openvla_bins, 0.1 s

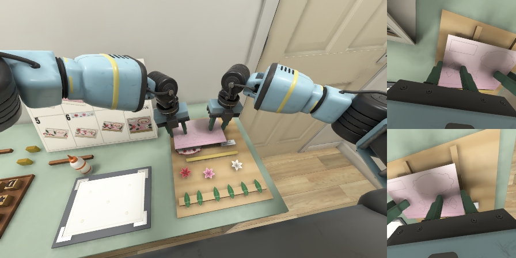R 94 -8 579, -15 67 73, 97 -3 22, 43. L -59 13 561, 15 63 77, 97 -23 0, 42. Base. Head -10 49. Camera 479, 0 -66 -76

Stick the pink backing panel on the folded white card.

121 139 118 128 128 128 93 122 138 118 128 128 127 92 128 128 128 128 128
